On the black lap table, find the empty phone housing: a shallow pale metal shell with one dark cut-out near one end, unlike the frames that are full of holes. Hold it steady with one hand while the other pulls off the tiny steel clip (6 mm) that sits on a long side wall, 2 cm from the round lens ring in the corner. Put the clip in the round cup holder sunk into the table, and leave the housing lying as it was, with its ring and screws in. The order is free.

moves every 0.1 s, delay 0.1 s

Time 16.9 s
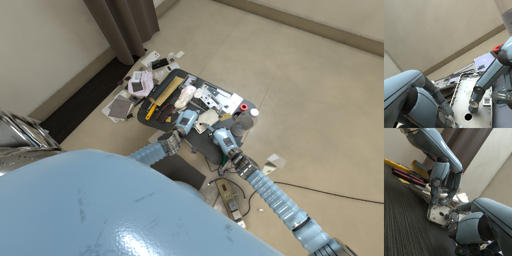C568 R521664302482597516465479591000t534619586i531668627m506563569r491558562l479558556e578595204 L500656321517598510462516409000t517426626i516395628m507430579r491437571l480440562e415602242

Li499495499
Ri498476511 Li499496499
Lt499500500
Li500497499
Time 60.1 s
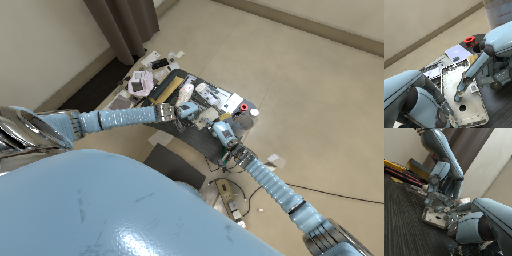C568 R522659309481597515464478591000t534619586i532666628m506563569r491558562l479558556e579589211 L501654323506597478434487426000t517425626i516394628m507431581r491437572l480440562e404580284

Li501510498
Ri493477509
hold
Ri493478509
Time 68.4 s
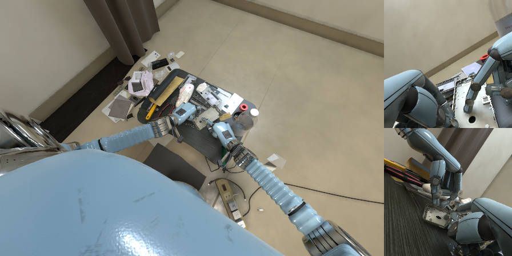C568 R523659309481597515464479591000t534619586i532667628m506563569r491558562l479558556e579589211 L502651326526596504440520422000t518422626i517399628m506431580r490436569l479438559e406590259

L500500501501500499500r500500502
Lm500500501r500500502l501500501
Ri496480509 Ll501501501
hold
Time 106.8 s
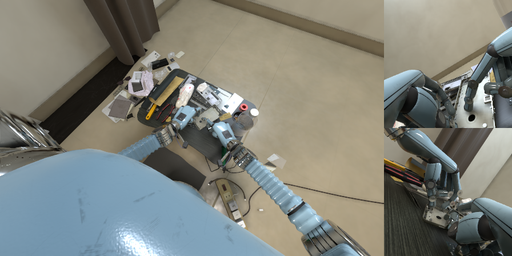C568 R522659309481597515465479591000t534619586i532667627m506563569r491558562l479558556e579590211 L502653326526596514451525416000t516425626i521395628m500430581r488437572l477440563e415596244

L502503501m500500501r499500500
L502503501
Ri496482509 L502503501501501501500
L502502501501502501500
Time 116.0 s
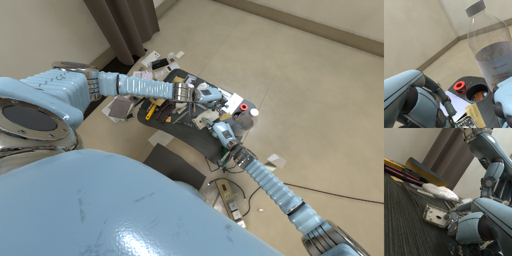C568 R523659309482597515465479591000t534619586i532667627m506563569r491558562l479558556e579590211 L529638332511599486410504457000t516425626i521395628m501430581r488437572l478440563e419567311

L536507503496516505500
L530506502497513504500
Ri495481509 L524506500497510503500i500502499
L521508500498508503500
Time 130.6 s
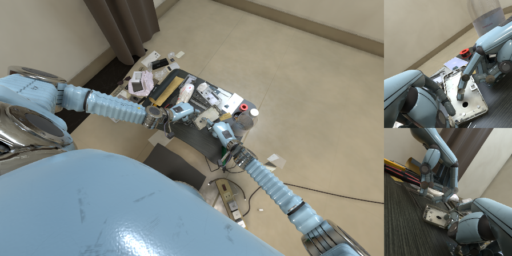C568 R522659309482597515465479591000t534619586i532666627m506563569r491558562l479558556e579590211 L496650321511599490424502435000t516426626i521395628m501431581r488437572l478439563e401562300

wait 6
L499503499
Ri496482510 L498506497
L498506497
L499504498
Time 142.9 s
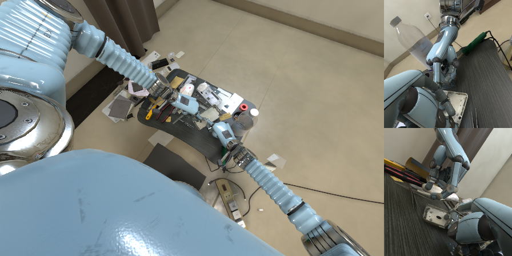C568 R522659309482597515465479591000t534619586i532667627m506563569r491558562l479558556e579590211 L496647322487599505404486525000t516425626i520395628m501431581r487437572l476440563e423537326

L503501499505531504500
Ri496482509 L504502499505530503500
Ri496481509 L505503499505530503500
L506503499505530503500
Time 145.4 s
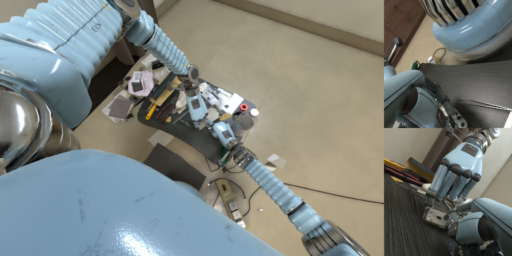C568 R522659309481597515465479591000t534619586i531667627m506563569r491558562l479558556e579590211 L501651322499595531469471591000t516425626i519395627m502431581r487437572l476440563e454535333

L502505499
L501505500
Ri497482509 L500505500
L500504500
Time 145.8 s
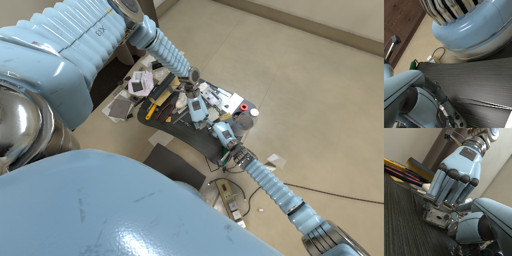C568 R522659309481597515465479591000t534619586i531667627m506563569r491558562l479558556e579589211 L502653322499595531469471591000t516425626i519395627m502431581r487437572l476440562e455538332

Ll502500501
Ll503500501
Ri496481509 L500502500500500501500i499502500l504500501
hold
Li498503500r500500499l504499500
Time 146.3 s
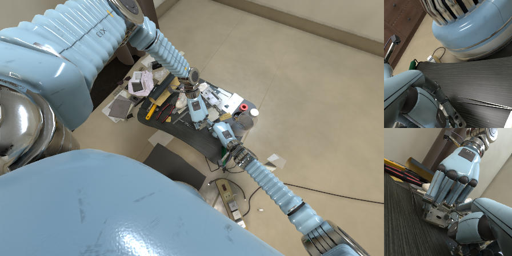C568 R523659309481597515465479591000t534619586i532667627m506563569r491558562l479558556e579590210 L502654322499595530469471590000t516425626i519395627m502431581r487437572l477440563e455538332

hold
L500501502
L500501503i498504501l503499501
L499501504m499498501r500501500
L500501505
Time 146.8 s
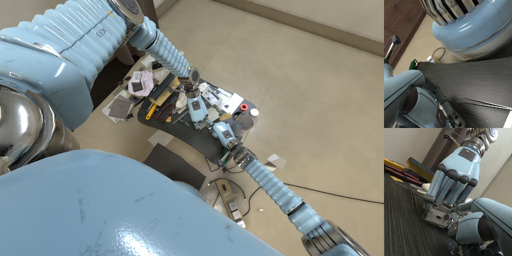C568 R523659309481597515465479591000t534619586i532667627m506563569r491558562l479558556e579590211 L501653322499595530469471591000t516425626i518394628m502432581r488436572l478440562e455538332

Li499506500l500500501
Ll499500500
Ri496481509 Li500507499l499500500
Li500507499m499498502r500500499
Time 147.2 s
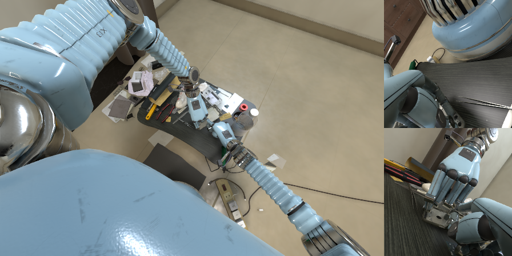C568 R523659309482597515465479591000t534619586i532667627m506563569r491558562l479558556e579590211 L501653322499595530470471591000t516425626i518394628m502432580r488437572l477440563e455538332

Li500508498
Li499508498
hold
Li499507499
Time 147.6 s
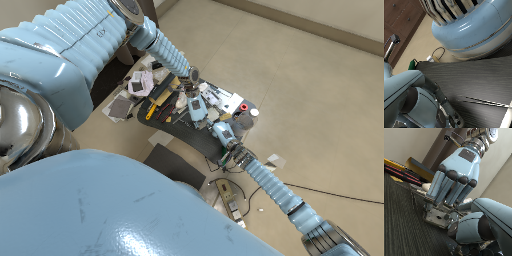C568 R523659309482597515465479591000t534619586i532667627m506563569r491558562l479558556e579590211 L501654323498595530470471591000t516425626i518396627m501432580r488437572l477440563e455538332

Lm499498502l501499500
L500500503
L499500504l502500500
Ri496482509 L498500503i501503500
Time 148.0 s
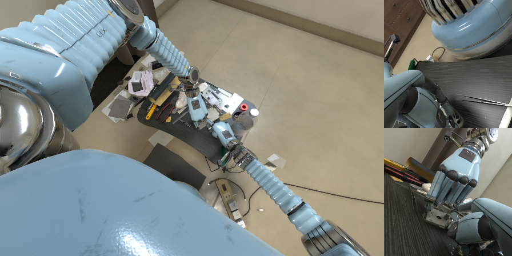C568 R523659309482597515465479591000t534619586i532666627m506563569r491558562l479558556e579589211 L501654323499595531469470591000t516425626i518397627m501433580r488437572l477439563e455538332

L499501502i503501500m499498502
L499501502i502500500
Li501500500m499498502
L500500500
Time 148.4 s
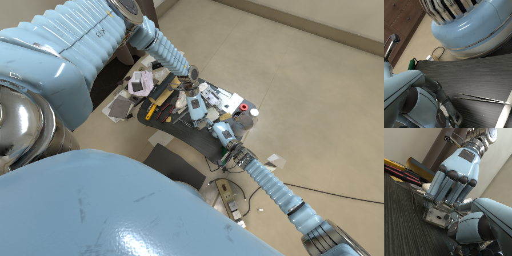C568 R522659309482597515465479591000t534619586i532667627m506563569r491558562l479558556e579590211 L500654324499595531469471590000t516426626i521396628m500432581r488437572l477440563e454538332

Li499501500m500498501
Li498501500
Li499501500
hold
L500499500i500502500
L499496500500498500500r499500500
L497490500498492499500
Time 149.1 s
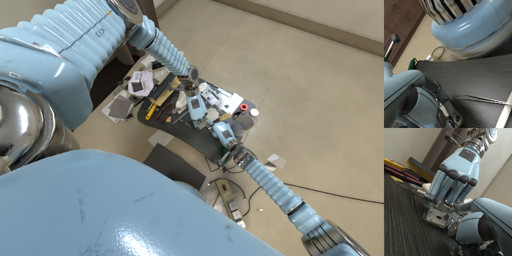C568 R522659309482597515465479591000t534619586i532667627m506563569r491558562l479558556e579589211 L501653324499595531469470590000t516425626i521395628m500432581r488437572l477440563e454538332

L494485500496485498500m501498501
L490485499495478497500
L488489499494474496500
L487492499494472496500r500500499
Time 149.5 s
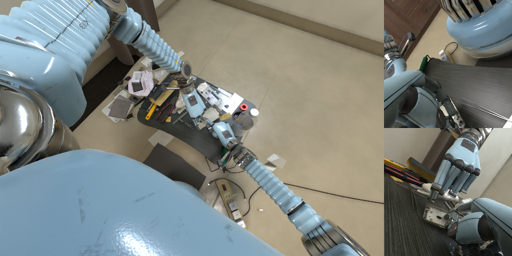C568 R522659309482597515465479591000t534619586i532667627m506563569r491558562l479558556e579590211 L498647324495596526450475583000t516425626i521395628m501431581r487437572l477440563e445534332

L486495498494472496500
L486497498494472495500
L486499498494471495500
L486500498494471496500
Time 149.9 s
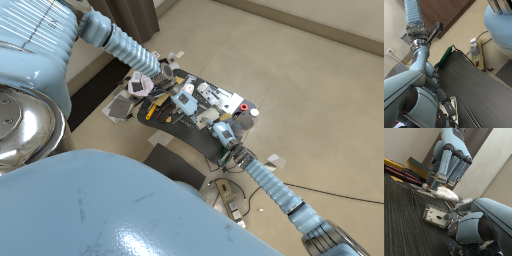C568 R523659309481597515465479591000t534619586i532667627m506563569r491558562l479558556e579590211 L492645322492599514418486556000t516425626i521395628m501431581r488437572l477440563e427533328

Ri497482509 L486502497494472496500
L486503497494472495500
L486504497494472495500
L487504497495474496500
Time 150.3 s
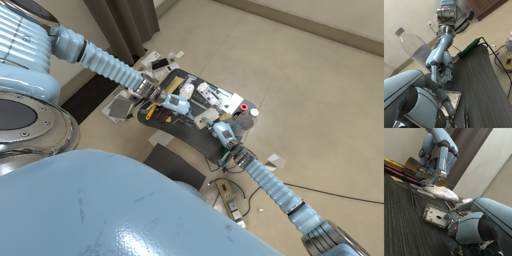C568 R523659309482597515465479591000t534619586i532667627m506563569r491558562l479558556e579589211 L486645320495600502402494517000t516425626i521395628m501431581r488437572l477440563e410537319

L488505496495476496500
L489506496495476496500i499502499
L490508496495475496500
L491508497496476497500m501499501
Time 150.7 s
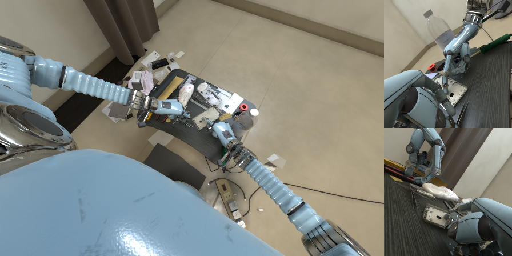C568 R523659309481597515465479591000t534619586i532667627m506563569r491558562l479558556e579589211 L481646318501600493402499479000t516425626i520395628m501431581r488437572l477440563e395546303

L492508498497480497500
L495506499498487498500
L498504500
hold
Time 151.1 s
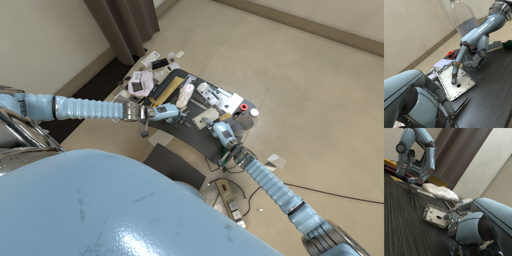C568 R523659309482597515465479591000t534619586i532667627m506563569r491558562l479558556e579590211 L478649317507599488412501453000t516425626i520395627m502431581r488437572l477440563e387558285

hold
Ll502500500
Ri496481510
hold
Li499502500l501500500
hold
Ri496481509
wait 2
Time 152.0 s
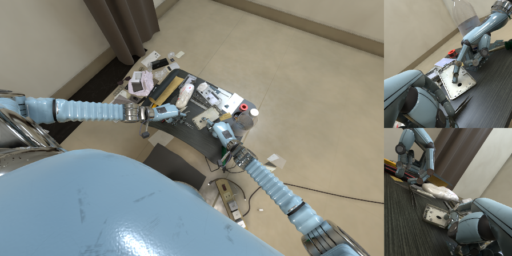C568 R523659309482597515465479591000t534619586i532667627m506563569r491558562l479558556e579590211 L478649317508599488412501452000t516425626i519394628m502431580r488437572l477440563e387558284

Lt504498500i501498501m499499502r498500500
Lt528487494i499476504m499495518r499501506l501500501
Lt547470478i502437493m500463549r499480543l501495521
Lt545457458i507421473m504402548r497420557l491459549
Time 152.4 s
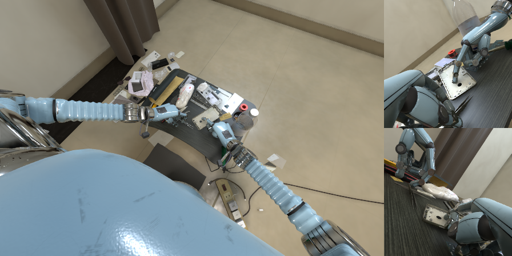C568 R523659309482597515465479591000t534619586i532667627m506563569r491558562l479558556e579590211 L478649317508599488412501452000t535418624i520377632m501430593r487438578l477440564e387558284

Lt519453447i509435459m499360492r489369515l480404530
Lt493463456i508471475m497393461r489387477l477398495
Lt485479476i504490487r499442464l485435470
Lt491493494i502499499m500492489r502488487l496480481
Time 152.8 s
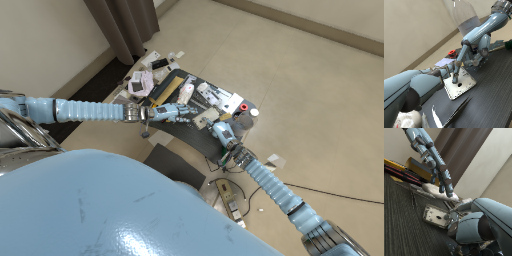C568 R523659309482597515465479591000t534619586i532667627m506563569r491558562l479558556e579590211 L478649317508599488412501452054t564365565i529302596m502287601r477306604l457339596e387558284

Lt497502506i501507509m501529527r504508508l499498496
Lt494508515i503515518m502601541r505565535l503521518
Lt486514518i502528528m502642493r509623510l515578524
Lt479515516i502521520m502611439r509621456l522606484
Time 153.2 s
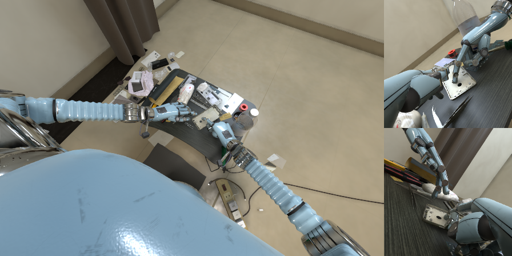C568 R523659309482597515465479591000t534619586i532667627m506563569r491558562l479558556e579590211 L478649317508599488412501452015t555366573i532312608m504357638r483344627l457345599e387558284

Lt484510507m500548437r504569437l517580451
Lt491505502i500507505l510530451
L501501500t497504503m501501492r501501489l504503482
Lt498503503r501500497l501500497
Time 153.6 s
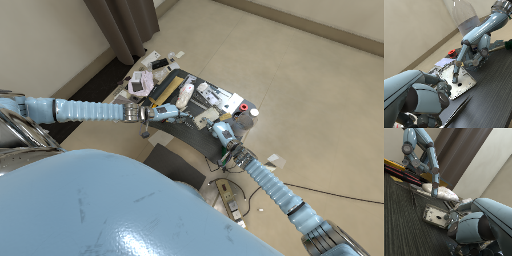C568 R523659309482597515465479591000t534619586i532667627m506563569r491558562l479558556e579590211 L478649317508599488412501452000t536379584i533331626m505437571r490442570l478442560e387558284

L501503501t498502501r501500497l501500498
Ri496482508 L501508501r500500497
L502511501r500500497l500500498
L502512501r500500497l500500498
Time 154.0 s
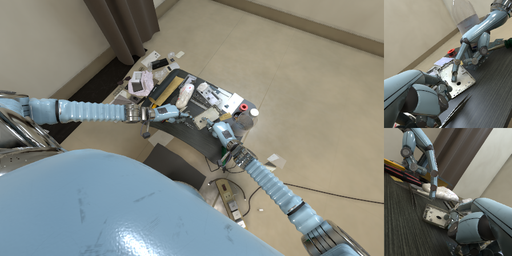C568 R523659309482597515465479591000t534619586i532667627m506563569r491558562l479558556e579590211 L479651317508599488412501452000t534381585i532333627m506437569r491442566l479442558e388560284

L501510501
L501507501r500500498
Ri497481509 L501505501r499499498
L500505501
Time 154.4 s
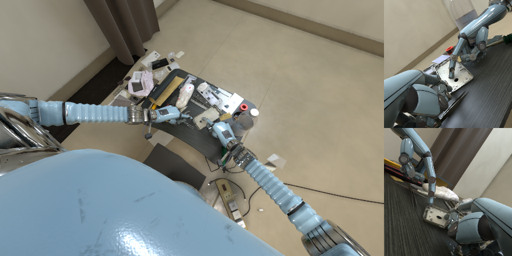C568 R523659309482597515465479591000t534619586i532667627m506563569r491558562l479558556e579590211 L480655318508599488412501452000t534381585i532333627m506437569r491442564l479442556e390562285

Ri497481510 L500504501
L500503500i499501501
L500503500
Ri496481510
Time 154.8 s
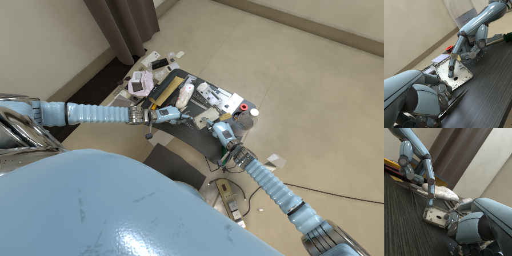C568 R523659309482597515465479591000t534619586i532667627m506563569r491558562l479558556e579590211 L480656318508599488412502452000t534381585i532332626m506437569r490442563l478442556e390563285

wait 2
L501501501
L501501502i499502502
L502501502i499502502
L502501502i499502501
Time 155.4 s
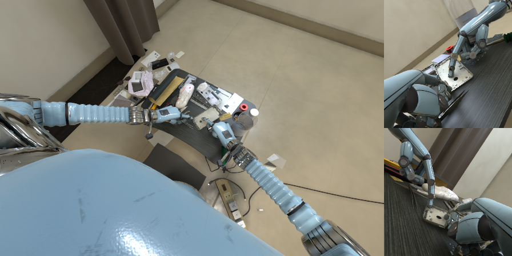C568 R523659309482597515465479591000t534619586i532667627m506563569r491558562l479558556e579590211 L480656318508599488412502452000t534381585i532333627m506437569r490442563l478442556e390564285

Li500501500
L500502501
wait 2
Ri496480509 Li499499499
L500501501
